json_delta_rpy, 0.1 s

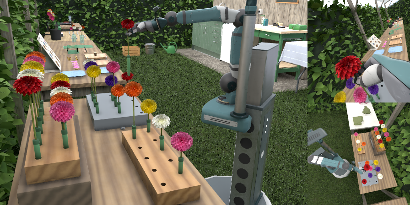R 519 307 394, 32 86 -40, 93 -36 -5, 0, tips 15 40 125, 16 55 126, 7 44 68. Base. Camera -477 1546 581, 53 -78 -34, -83 -56 1

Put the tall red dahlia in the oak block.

{"arm": {"position": {"x": -19.3, "y": 22.1, "z": -2.8}, "rotation": {"roll": -0.1, "pitch": 0.1, "yaw": 3.1}, "grip": 0.01}}
